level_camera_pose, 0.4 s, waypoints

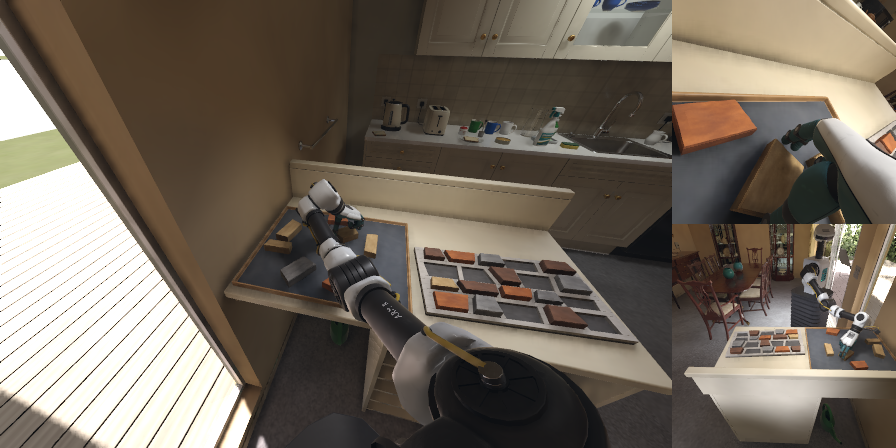R 52 543 665, 0 100 -1, 86 0 51, 94, tips 15 -8 124, 24 101 125, 6 102 126, -10 40 66, -21 39 60. Base. Head -38 36. Camera 1463, 1 61 79, 100 -2 0
R513636416500600499586500551094t500500500i500500500m500500500r500500500l500500500 B500500500 E500500

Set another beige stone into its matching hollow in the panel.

R513637416500600500586500551082t500511500i500488500m500489500l500500499 E501500
